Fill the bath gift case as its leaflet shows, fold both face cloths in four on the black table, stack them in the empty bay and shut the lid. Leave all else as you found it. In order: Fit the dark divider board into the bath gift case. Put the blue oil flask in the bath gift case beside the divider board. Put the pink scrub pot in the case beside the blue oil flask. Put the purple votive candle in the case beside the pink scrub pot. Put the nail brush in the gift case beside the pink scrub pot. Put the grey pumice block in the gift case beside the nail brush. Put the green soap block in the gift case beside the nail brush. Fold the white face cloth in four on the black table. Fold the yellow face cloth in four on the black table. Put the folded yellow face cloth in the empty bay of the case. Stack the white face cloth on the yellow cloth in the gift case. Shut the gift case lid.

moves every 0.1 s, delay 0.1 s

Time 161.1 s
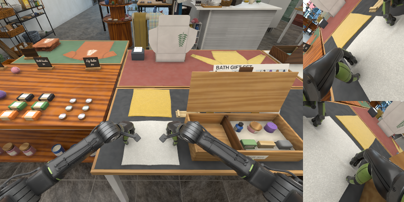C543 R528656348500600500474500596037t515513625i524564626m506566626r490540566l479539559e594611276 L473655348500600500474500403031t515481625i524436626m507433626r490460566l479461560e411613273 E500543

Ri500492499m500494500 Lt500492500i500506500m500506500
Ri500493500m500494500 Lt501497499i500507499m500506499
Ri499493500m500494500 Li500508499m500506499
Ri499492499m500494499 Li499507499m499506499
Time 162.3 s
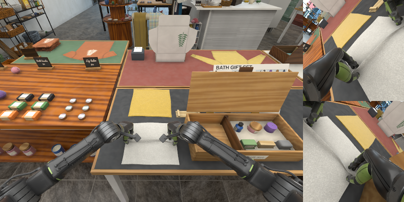C543 R528656348500600500473500596010t515521624i523545624m506548624r490540565l479539559e594611276 L473655348500600500474500403013t514478625i524452625m507448626r490460566l479461560e411613273 E500543

Rt504539486i494486492m498483490 L498504498t501495500i500501500m500502500
Rr500500497l501500498 Lt502482496i498507497m499507496r500500499l500500499
Rt503534486r500500497l501501498 Lt503467490i495513494m498513492r500500497l500500497
Rm498487492l501501498 L499503498t504460484i494516492m498518489l501500497
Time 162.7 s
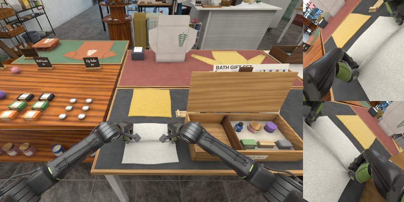C543 R528656348500600500474500596000t516528623i523543623m506544623r490540561l479540556e594611276 L473656348500600500474500403003t515472624i523456623m506453624r490460565l479461559e411613273 E500543

R501503499t503534486i494487493r500500497l500500498 Lm498514491r500500497
Rt503534486l500500498 Li493512493m498514491r500500497l501499497
Rt503535486r500501497l500500498 Lt504463484i494514493m498515491
Rl500501498 Lr500500497
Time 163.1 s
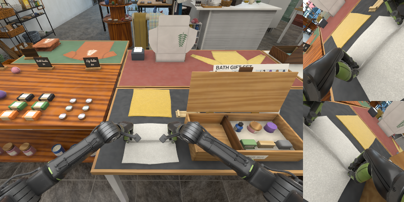C543 R528656348500600500474500596000t516529623i523544623m506543623r491540558l479540553e594611276 L473656348500600500474500403001t515470624i524455624m506454624r490460561l479460555e411613273 E500543

Rt503535485 Lt504463484m498516491r500499497l500500498
Rr499501499l500501499 Ll500500498
Rl500501499 Lt504462483r500499498l500500498
R500500499r499501499 L498500499m498516490r500499498l500499498
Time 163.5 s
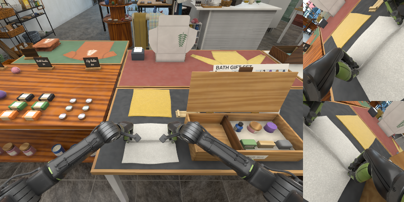C543 R528656348500600500474500596000t516529623i523544624m506544623r490542557l478541552e594611276 L473656348500600500474500403001t515470624i523455624m506454624r490459558l479460553e411613273 E500543

R500497499r500501499 L498497499
R501489500 L498489499r499499499
R501480499r500501499 L499480499r499499499l500499499
R501473500 L499473500r499498499
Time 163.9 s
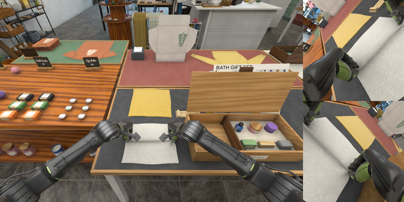C543 R528652347500600500474500596000t516529623i523544624m506544624r490542556l478542551e595609276 L473651347500600500474500403001t515470624i523455624m506454624r490458556l478459551e410611273 E500543

R501470503 L499469503
R501467507 L499467507
R500466510 L499466510500500500500
R500466512 L499466512
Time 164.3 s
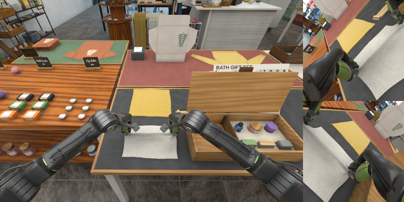C543 R528636351500600500474500596000t516529623i523544624m506544624r490543556l478542551e595605281 L472636351500600500474500403000t515470624i523455624m506454624r490457556l478458551e410607279 E500543

R501465513 L500465512
R501471509501501499500 L499471508502500500500
R501480503503501499500 L499480503504500500500
R500496495505500500500 L499496495505500500500
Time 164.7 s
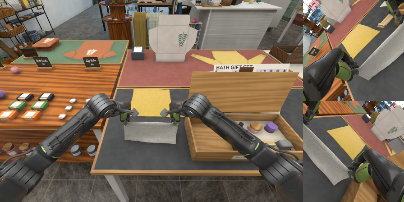C543 R528627354500600502475498597000t516529623i523544624m506544624r490543556l478542551e593601286 L472626354500600503474503403000t515470624i523455624m506454625r490457556l478458551e411604283 E500543

R500513487507499500500 L499513487507500500500
R500523480508500500500 L500524480508500500500
R501524477509500500500e512513475 L500525478508500500500
R501524477509500500500 L500524477509500500500
